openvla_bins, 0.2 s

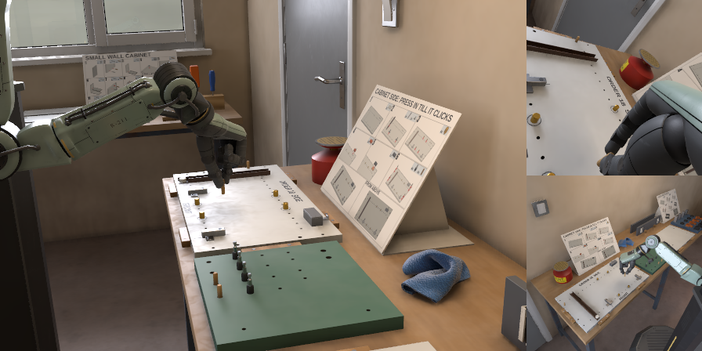R -89 6 1289, 8 94 33, 60 -31 74, 0, tips 19 46 149, 22 68 150, 8 54 76, -13 51 67. Base. Camera 457, -4 -96 -28

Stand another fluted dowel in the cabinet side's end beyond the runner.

119 118 162 127 128 128 0 128 128 128 128 128 128 128 128 128 128 128 128 128 128 128
